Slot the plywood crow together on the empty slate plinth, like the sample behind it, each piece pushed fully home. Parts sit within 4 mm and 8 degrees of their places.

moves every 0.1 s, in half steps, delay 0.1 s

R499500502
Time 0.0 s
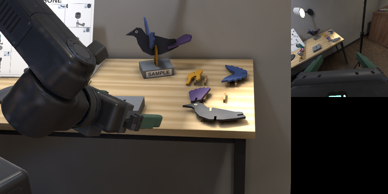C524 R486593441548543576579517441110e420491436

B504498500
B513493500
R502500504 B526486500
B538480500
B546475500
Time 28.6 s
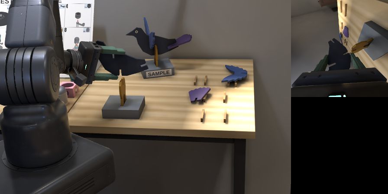C524 R473623577584528547466594506071e432518561

R501502498
hold
hold
hold
R501500496
R502504497
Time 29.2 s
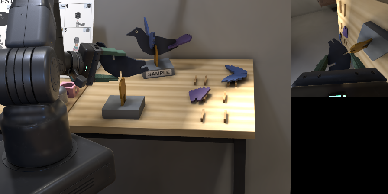C524 R473624577584528547466594505071e433518561

R501508498
R501510498
R501510498
R501510498
R501510498
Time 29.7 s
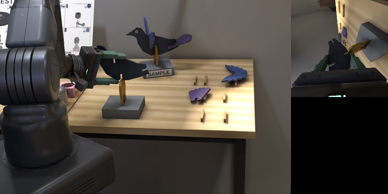C524 R473626577584527547466594506071e433521564

R500512497
R500514497
R501514498
R501514498
R501512498
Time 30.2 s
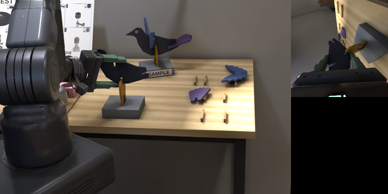C524 R473629577584527547466594506071e433525567

R501512498
R500514497
R500514497500500500500
R498512499498500499500
R498512499498500499500
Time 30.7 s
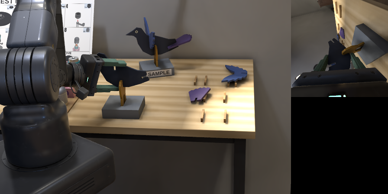C524 R473632577584526547467594506071e433529570

R498512499500500497500
R498512499
R498512499498498499500
R500514497
R500512497
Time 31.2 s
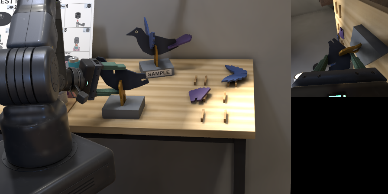C524 R472635577584524548470595505071e432534573

R500510497
R500510497
hold
R501510498
hold
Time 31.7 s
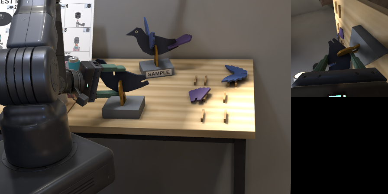C524 R472635577585523548471595505071e431535574

R501508498
hold
hold
R501500498500500500500
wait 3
R501498498
hold
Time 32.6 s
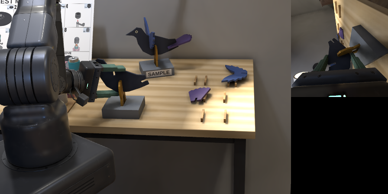C524 R472635577585523548471595505071e431535573

hold
hold
R500500497500500500515
hold
hold
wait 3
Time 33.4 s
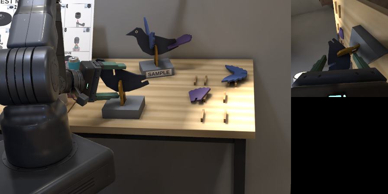C524 R472635577585524548471595505086e431535574

R501498498
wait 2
R498500496
R489500491499500502500
R478500486
R466494478
R458484472498502499500
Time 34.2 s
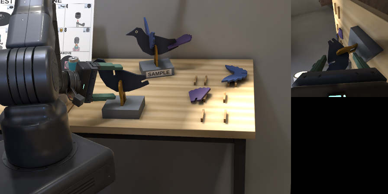C524 R468635574584525548470595504086e423534573

R461460462488508493500
R471436452475516486500
R485418448470526489500
R495412448470532502500
R506420454478538518500
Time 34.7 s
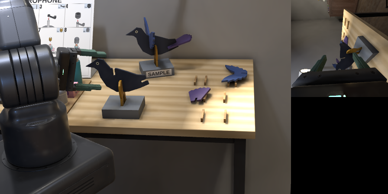C524 R461617562592528527474596489086e405511549

R514432463487542533500
R526448477498542542500
R536462490504540544483
R547474501508540542500
R560480511511542541500
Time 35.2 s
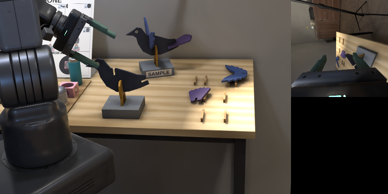C524 R469604557578562492438579504075e423489517

R577488522513542538500
R589494532516540535500
R598498541518536529500
R601502546517532524500
R604504549518526522500
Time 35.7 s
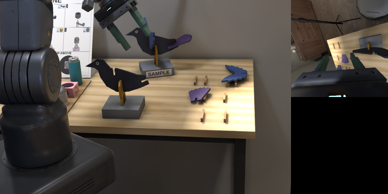C524 R493603567548585480424552540069e439489518

R606506550521520519500
R605510551520516516500
R603516553520512516500
R601526556520508513500
R598534559520506510500
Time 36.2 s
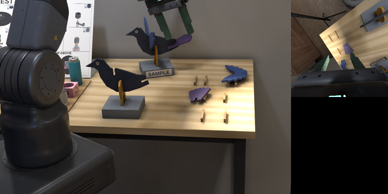C524 R522606582530595493424528559069e457497529

R592546561520502510500
R584556561518498509500
R577566560517496508500
R570574563515496507500
R563580562513496505500
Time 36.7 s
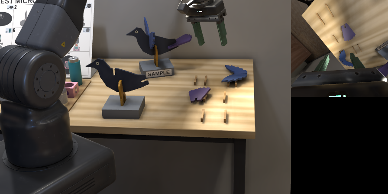C524 R546622600521597509422511561069e477514543

R556582559513494505500
R545574550512494504500
R534560537509496502500
R522544527507498501500
R515530520506498499500
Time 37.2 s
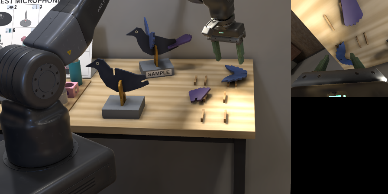C524 R559640612517597519419502559069e489532552

R509518512503498500500
R503510505
R502504501
R500500500503500500500
hold
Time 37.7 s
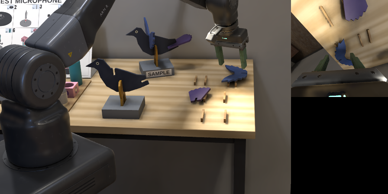C524 R560643614517596521419501558069e490535553

R498498499500500500500
hold
hold
R502506501
R503516505
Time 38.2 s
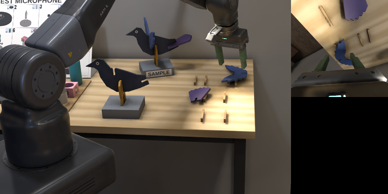C524 R561644615517596521419501558069e490536553

R506532512500498497500
R506542515
R506538512
R505530507
R503520505
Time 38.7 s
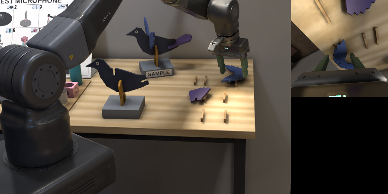C524 R562654618518596521418502558069e493544557

R500514503
R500506500
hold
hold
R498500499
hold
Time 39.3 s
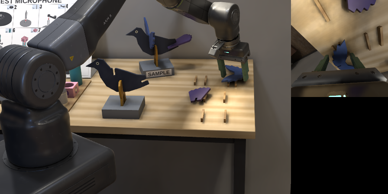C524 R563656618518596521418502558069e493546558

hold
R498498499500500500465
hold
hold
hold
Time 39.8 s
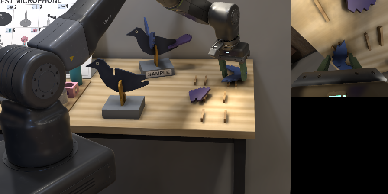C524 R563656619518596521418502558048e493546558

hold
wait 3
R498482499
R494464495500500503500
R475450483503500510500
R453442469505500519500
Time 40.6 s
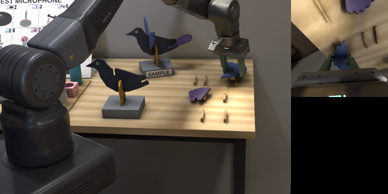C524 R560650617514597522418499558047e492541555

R427438453508502532500
R409442441509502540500
R400446437511500544500
R395450436511500547500
R394452435512500550500
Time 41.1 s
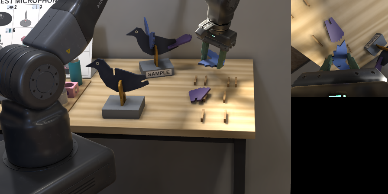C524 R536635602480593531426465557047e488521541

R394452435512500550500
R394452435511502547500
R391452435511500547500
R390452437511500547500
R390452439511500547500
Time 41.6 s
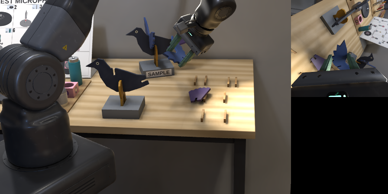C524 R504621583441569542453428551047e486509528

R389454441513500548500
R389458444513500548500
R387460447511500547500
R387464450510500546500
R404474458509500540500
